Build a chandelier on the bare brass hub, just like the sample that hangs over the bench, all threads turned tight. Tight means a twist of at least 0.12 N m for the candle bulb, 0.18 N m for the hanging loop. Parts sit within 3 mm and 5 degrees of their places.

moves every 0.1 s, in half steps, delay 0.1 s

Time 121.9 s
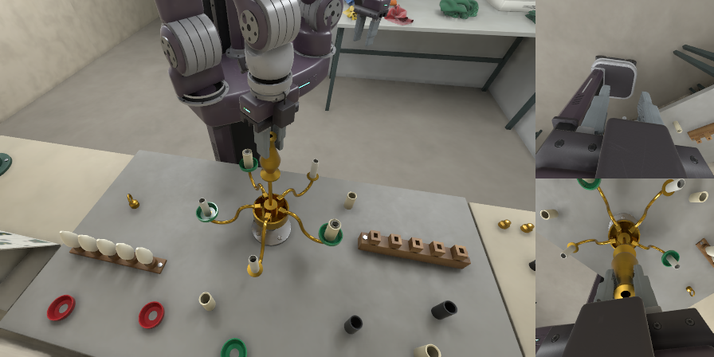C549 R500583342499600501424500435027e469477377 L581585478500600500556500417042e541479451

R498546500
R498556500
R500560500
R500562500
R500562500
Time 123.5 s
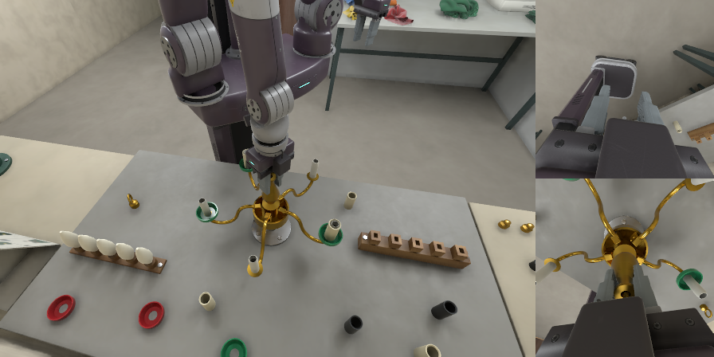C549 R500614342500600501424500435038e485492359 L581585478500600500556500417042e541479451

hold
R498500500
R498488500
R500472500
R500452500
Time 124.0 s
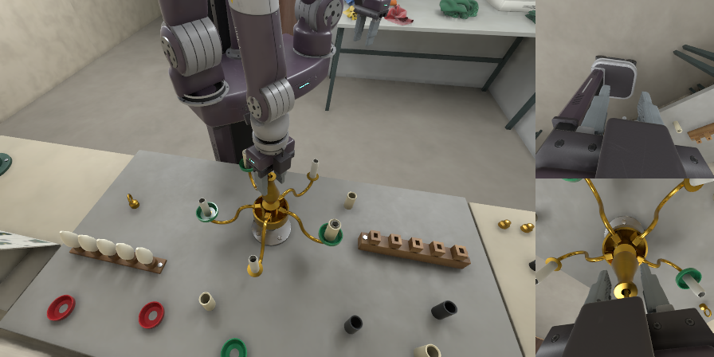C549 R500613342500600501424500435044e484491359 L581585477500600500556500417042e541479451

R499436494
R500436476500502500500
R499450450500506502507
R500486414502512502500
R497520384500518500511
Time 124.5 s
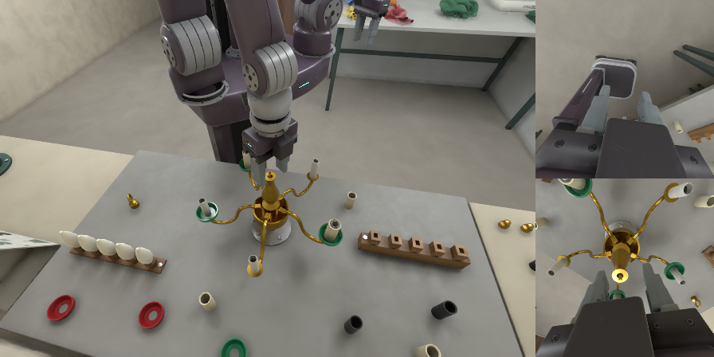C549 R500597335500600501422500437051e477484366 L580585478500600500556500417042e541479451

R491548372500520500500
R486560377498522500510
R478568384498524502500
R473574388496524500506
R467580393496524500500
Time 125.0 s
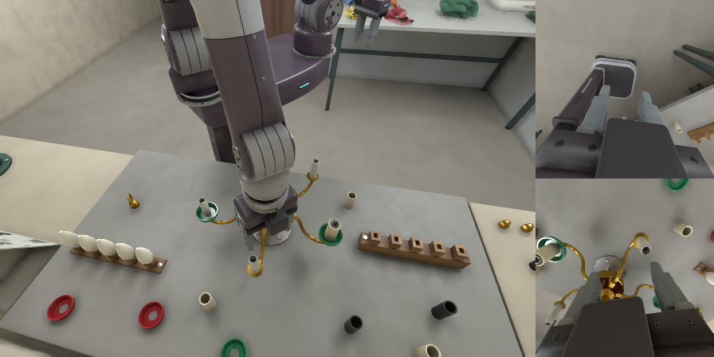C549 R498610304499600502412501453078e480497343 L581585477500600500556500417042e541479451

R464584397496524500500
R460588401496522500500
R457592408496522500500
R453596412496522500500
R452596418496520500500
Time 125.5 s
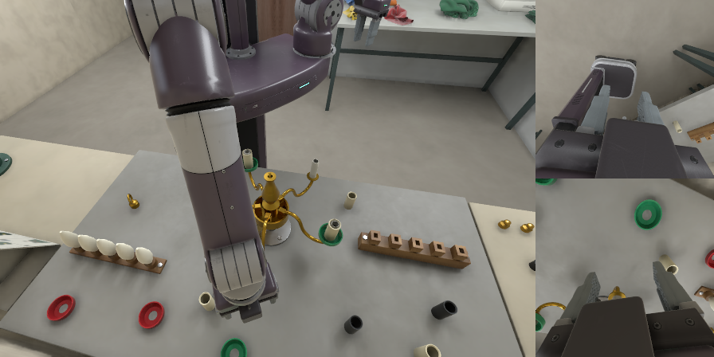C549 R488632278500600502404500472078e477520323 L581585477500600500556500417042e541479451

R455594428496516500500
R460586442496512500500
R472568463496508500500
R484546479496506500500
R495524492
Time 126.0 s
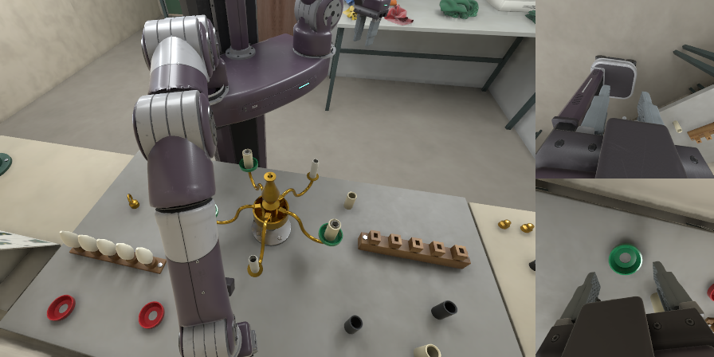C549 R479652263500600501401500483078e470547313 L580585477500600500556500417042e541479451

hold
hold
hold
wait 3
R498500502
hold
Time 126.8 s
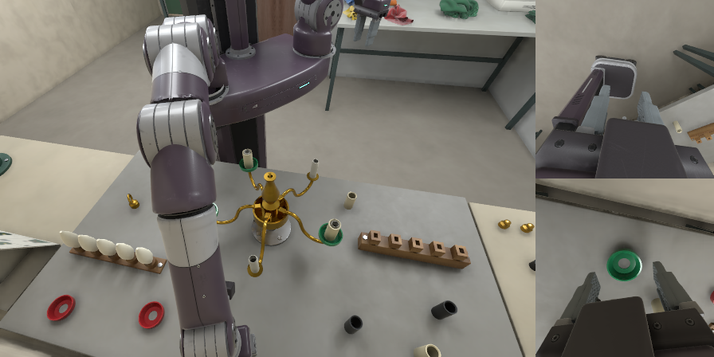C549 R479654262500600500401500484078e470551313 L581585477500600500556500417042e541479451

hold
hold
R500510502
R500520504
R500534504
R500544502
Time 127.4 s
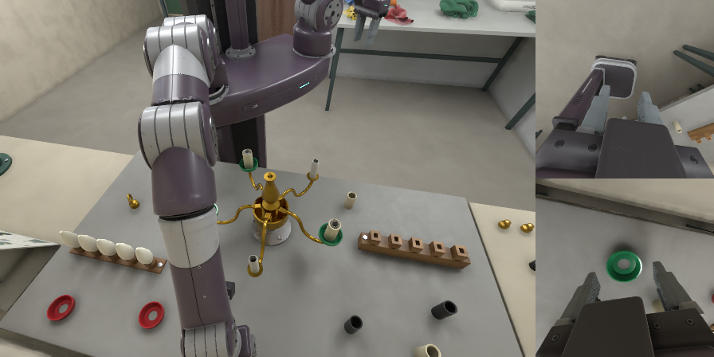C549 R478655263500600500401500484078e470552313 L581585477500600500556500417042e541479451

R500538502
R500526502
R500514502
hold
hold
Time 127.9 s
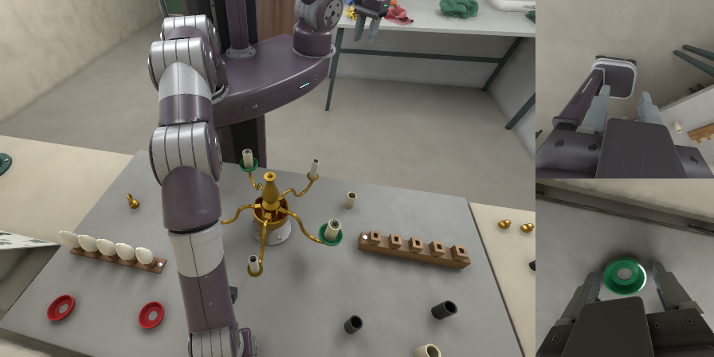C549 R479663263500600500401500484078e470560313 L581585477500600500556500417042e541479451

hold
R500500500500500500460
R500500500500500500460
R498502502500500500460
R498502502500500500490
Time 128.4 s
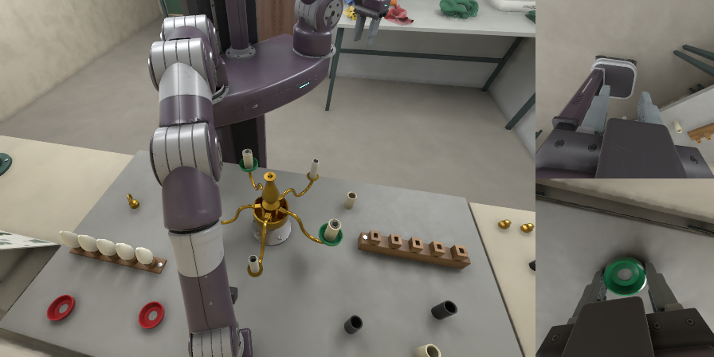C549 R479663263500600500401500484057e470560313 L581585477500600500556500417042e541479451

R500494502500500500490
R500480502500498500490
R505454506500494500500
R514424517500488500500
R531406533500480500500
R550404557502468500500
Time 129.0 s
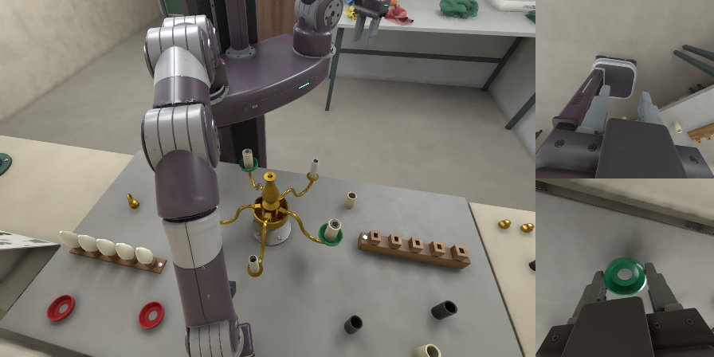C549 R480654264500600499402500480057e471549313 L580585477500600500556500417042e541479451

R564414576502456500500
R573428589502444500500
R576444597504438500500
R576454601504434500500
R575460605504434500500
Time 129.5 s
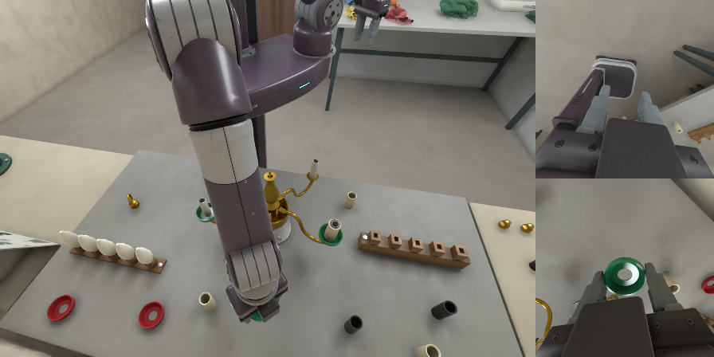C549 R496633283500600499418499442057e481523324 L581585477500600500556500417042e541479451

R573464609504434500500
R571468612504438500500
R569470614502444500500
R566470616502458498500
R560472619502474498500
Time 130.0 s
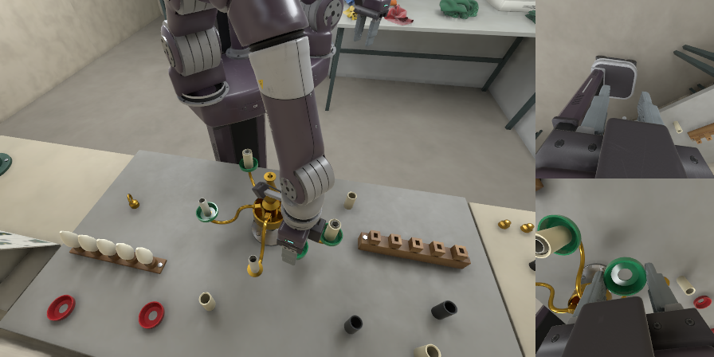C549 R515624311499600499461499408057e494509341 L581585477500600500556500417042e541479451

R556472619502486500500
R554474621
R552476621
R548478624
R544482620
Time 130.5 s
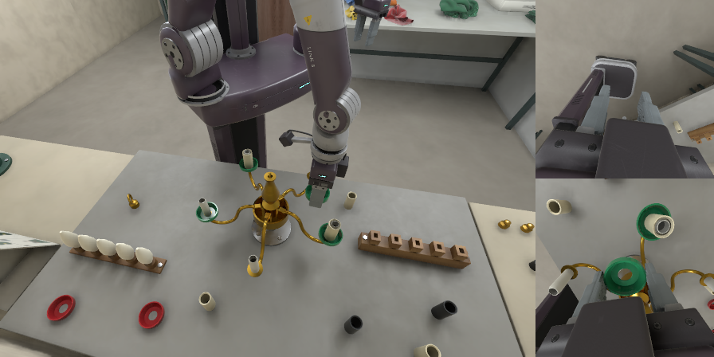C549 R528617339499600498474498404057e502500361 L581585478500600500556500417042e541479451

R539488611
R529498588
R518508559
R507512531
hold
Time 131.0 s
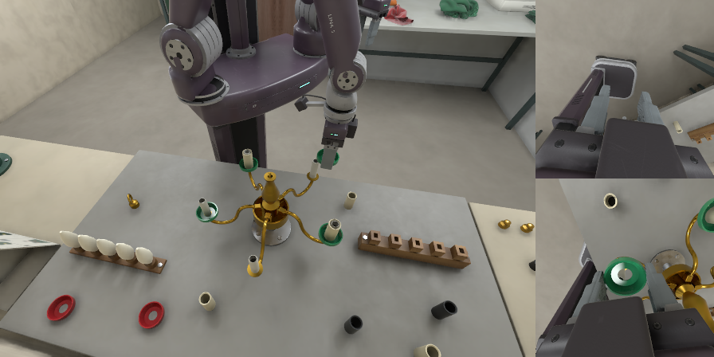C549 R538614367499600499474499404057e506498376 L581585478500600500556500417042e541479451

hold
hold
hold
R488508505
R475514511
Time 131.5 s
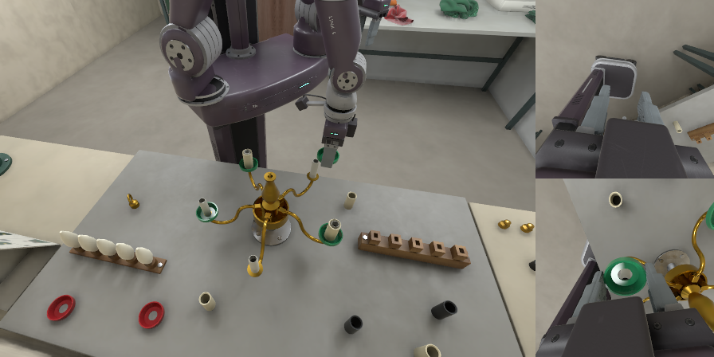C549 R539615368500600500473500404057e507498377 L581585478500600500556500417042e541479451

R467522513
R467524513
R477522508
R492514503
R498512500
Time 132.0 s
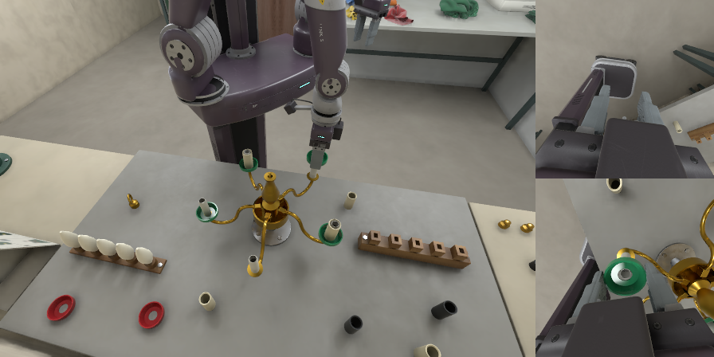C549 R532620371500600500474500404057e507499377 L581585478500600500556500417042e541479451

R498512500
R498510498
R498508498
hold
hold
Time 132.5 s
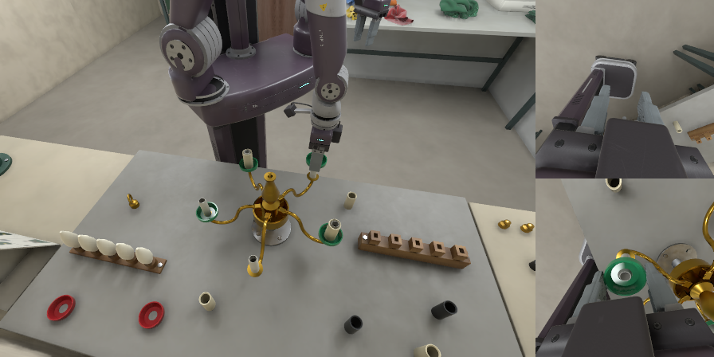C549 R532622371499600500473500404057e508501377 L581585478500600500556500417042e541479451

hold
R500512500
R498524500
R498538500
R498548498
R498550498
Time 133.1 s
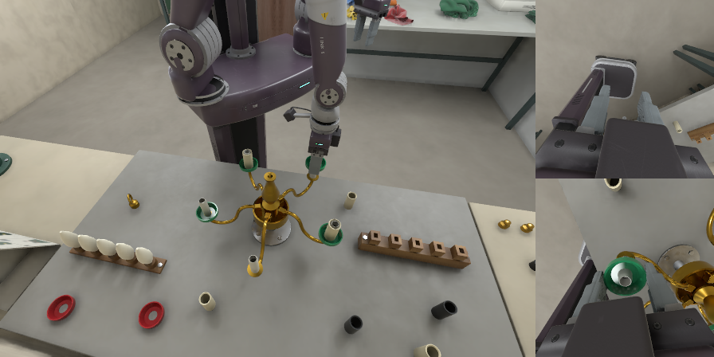C549 R532625371499600500473500404057e511504376 L581585478500600500556500417042e541479451

R498546500
R498534500
R498522500
hold
hold
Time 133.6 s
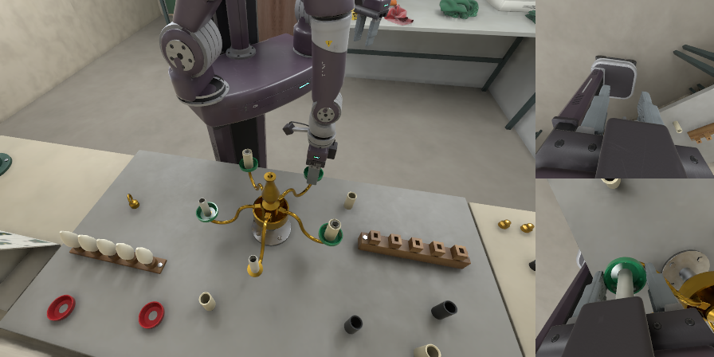C549 R532636371499600500474500404057e516513375 L581585477500600500556500417042e541479451

hold
R500504500500500500513
hold
hold
hold
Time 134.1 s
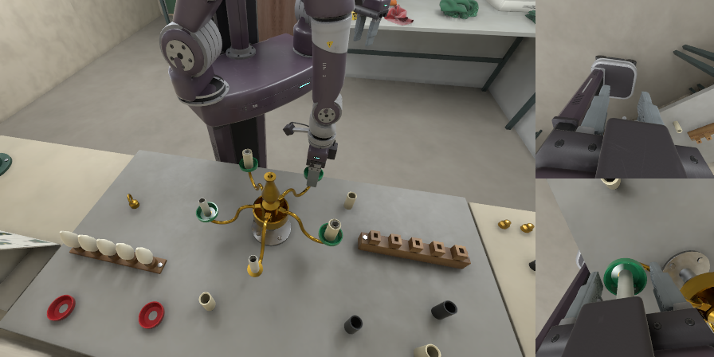C549 R532636371499600499474499404070e516513375 L581585478500600500556500417042e541479451

R496498500
R496488500
R504474498500502500493
R533466489500506500500
R564470478500512500480
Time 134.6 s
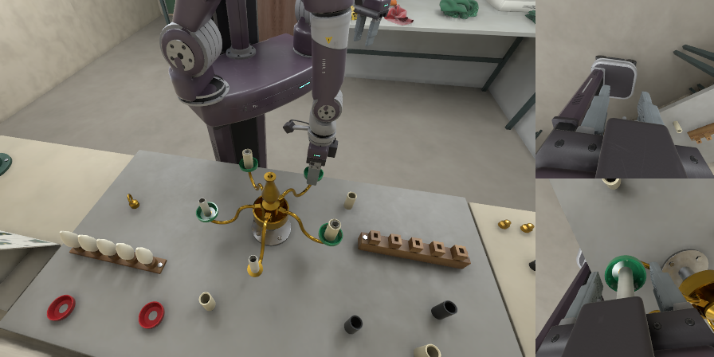C549 R532634371499600500473499404070e514510375 L581585478500600500556500417042e541479451

R593498467500520500500
R605532464500526500500
R599556466500526498500
R582564472500522498500
R552554481500514498500
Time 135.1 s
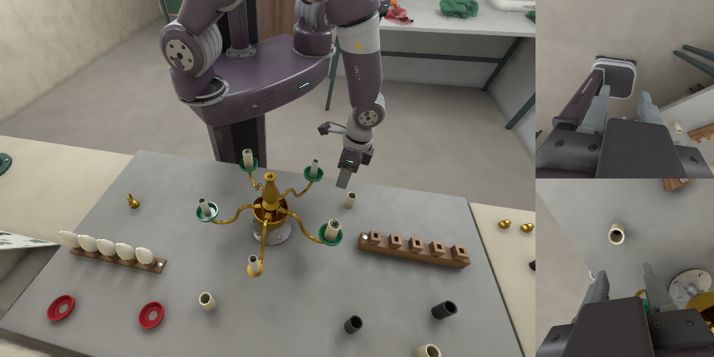C549 R555635364499600500457500410050e522519372 L581585478500600500556500417042e541479451

R527538489
R510520497500502496500
hold
hold
hold
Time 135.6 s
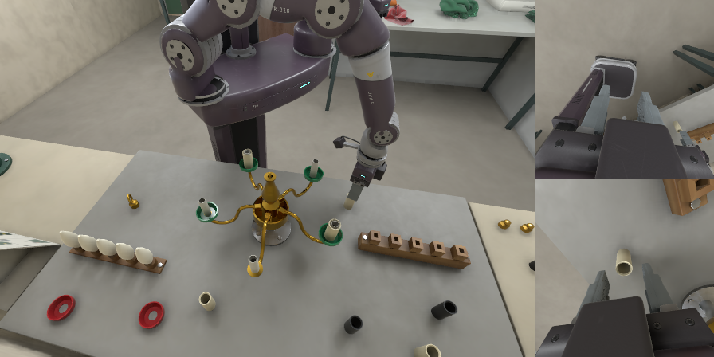C549 R563643361499600501451500413050e527529370 L581585477500600500556500417042e540479451

R496514502
R496528504
R494546505
R496556502
R496552502
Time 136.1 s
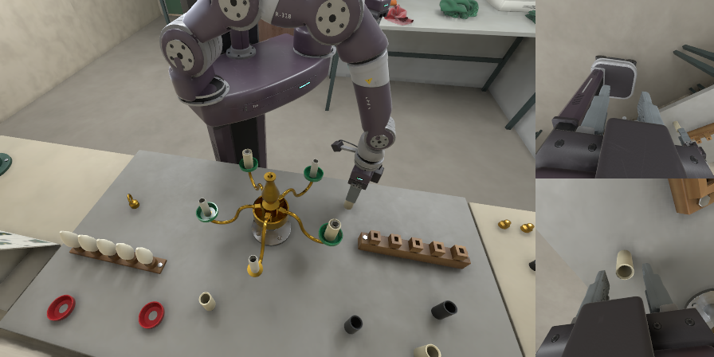C549 R562648362500600500451500413050e528533370 L581585478500600500556500417042e541479451

R498536500
R498520500
hold
hold
hold
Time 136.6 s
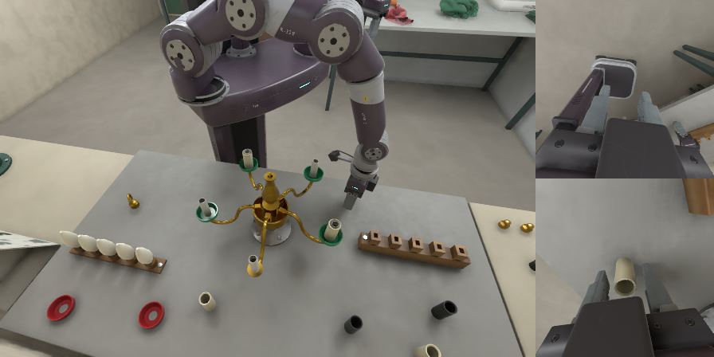C549 R562657362500600500451500413050e529540370 L581585478500600500556500417042e541479451

R498500500500500500460
R498500500500500500460
R498502500500500500462
hold
R500494500
R500480498
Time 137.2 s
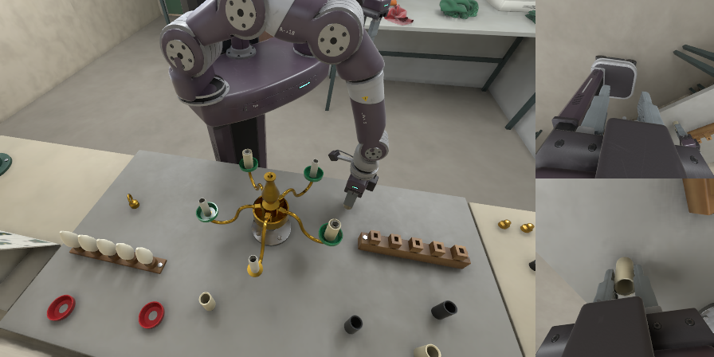C549 R562657362500600500451500413027e529540370 L581585478500600500556500417042e541479451

R494454501500498500500
R486424503498496500500
R473400509498490502500
R455388514500484504500
R440384520500480504500
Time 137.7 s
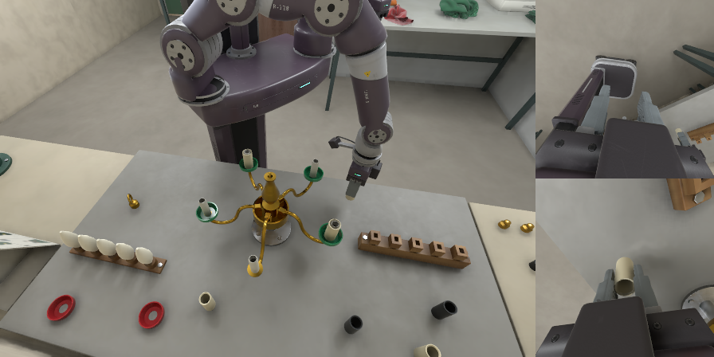C549 R560642363500600499454500411027e525526372 L581585477500600500556500417042e541479451

R428388523498476504500
R424400524499476506500
R426412523499480506500
R436434520500486504500
R453462515500492504500
